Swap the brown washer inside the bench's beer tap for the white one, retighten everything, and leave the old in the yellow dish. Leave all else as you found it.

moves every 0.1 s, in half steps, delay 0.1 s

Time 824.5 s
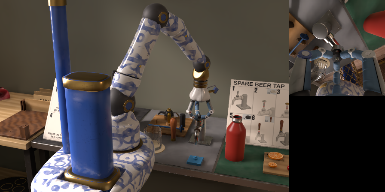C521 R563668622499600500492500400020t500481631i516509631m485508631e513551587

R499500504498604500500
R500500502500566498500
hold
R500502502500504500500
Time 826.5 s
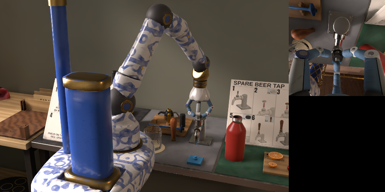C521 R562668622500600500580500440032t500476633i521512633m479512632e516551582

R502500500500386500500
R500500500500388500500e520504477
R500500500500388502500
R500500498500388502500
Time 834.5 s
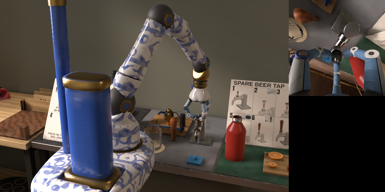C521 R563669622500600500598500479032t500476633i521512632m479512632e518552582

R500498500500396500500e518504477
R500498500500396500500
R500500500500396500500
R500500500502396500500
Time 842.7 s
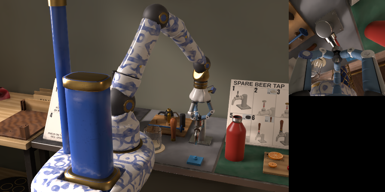C521 R563669622499600500510500401019t500483632i516507632m485510632e513552588

R500498502500546498500t500510494
R500498502498546498500i483495489m513488489
R500498500498546500500
R500498500500546500500
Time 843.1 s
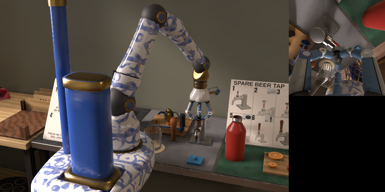C521 R563669622500600500481500402019t500483632i517506632m487512632e512552589

R500498502500534500500t500509494i482498489m511484489
R500498502500524500500
R500498502500516500500e502498498
R498498500500516500500t500508495i481501489m512484489
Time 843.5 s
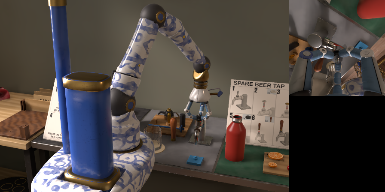C521 R563669622500600500460500409018t500484631i517504632m486511632e511552591

R498498500500516500500
R498498500500516500500
R500498502500516500500i480502489
R498498500498516500500
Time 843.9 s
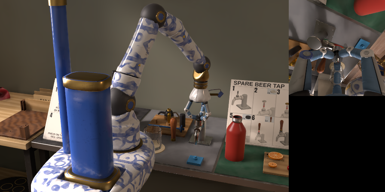C521 R563669622500600501449500414018t500484631i517504632m485510632e511552591

R498498500498516500500
R498498502500516500500i479503488m512485488
R498498502500516500500
R500498502500516500500
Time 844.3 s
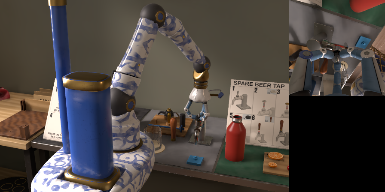C521 R563669622500600500440500420019t500483631i516508632m485510632e511552592

R500498502500516500500
R500500500500494500500
Rm511484488
hold
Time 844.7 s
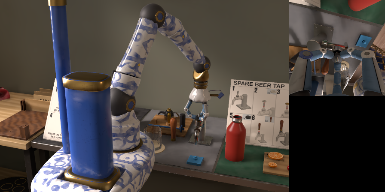C521 R563669622500600500440500420019t500483631i515508632m485510632e511552592

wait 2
Rt500504498i491498495m507493495
Rt500501500i499500500m501500500
Rt500499500i501500500m499500500
Rt500498500i500501500m498500500
Rt500498499i500501499m498500499
Rt500497499i501502499m497500499
Rt500494500i505504500m494502500
Rt500494501i506505500
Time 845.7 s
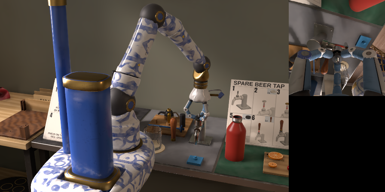C521 R563669622500600500440500420025t500480631i518509632m483512632e511552592

Ri504503501
hold
R500490500
R500474500
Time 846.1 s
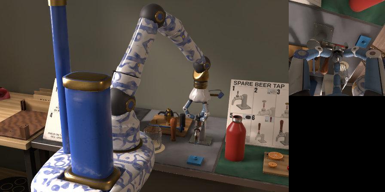C521 R563669622499600500440500420036t500474632i523513633m477513632e510552591

R498458500500494500500t500495500i504502500m496502500
R496452501500484500500t500494500i505502500m495503500
R488456508500462500500i504502500
R479470517500432500500
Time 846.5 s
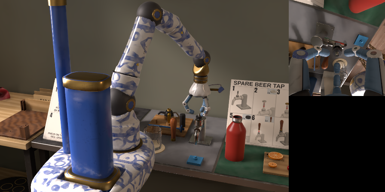C521 R563662622500600500444500417043t500470632i526515633m475515633e507550588

R472484520500412500500m499500500
R468492519500404500500
R468494519500402500500
R470496519500402502500
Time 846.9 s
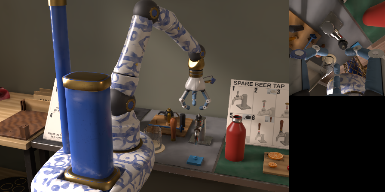C521 R557657626500600500498500400047t500468632i527516633m472516633e505548585

R472498520500402502500
R475500518502400502500
R475500516502400500500
R473500516500402500500
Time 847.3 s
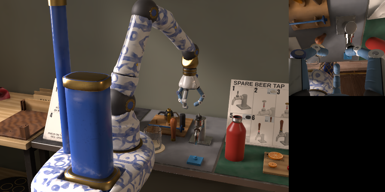C521 R551657630500600500565500424047t500468632i527516633m472516633e504547584

R473500518500402500500
R475502518500402502500
R475504518500400502500e509502493
R475506516500400502500
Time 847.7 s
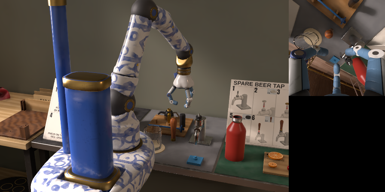C521 R546657634500600500599500486047t500468632i527516633m472516633e503547583

R475510516502402502500
R475514518502402502500
R477520516500402500500
R479524515500400500500
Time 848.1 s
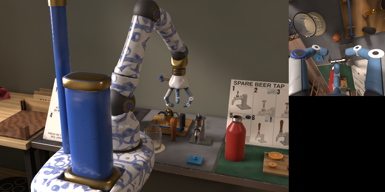C521 R540660638500600500578500562047t500468632i527516633m472516633e506548583

R482528511500406500500
R487532506502416500500
R493532503500436502500
R498528502500462502500
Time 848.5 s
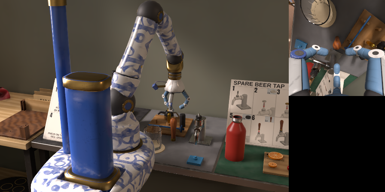C521 R536665640500600500530500595047t500468632i527516633m472516633e509549585

R500520502500484500500
R500510500
hold
R500500500500500500500
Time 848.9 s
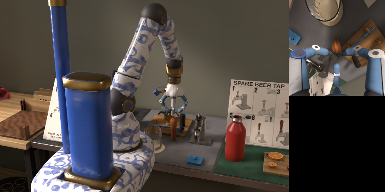C521 R536669640500600500512500599047t500468632i527516633m472516633e512551587

hold
hold
R500516498
R502536498
R502552498
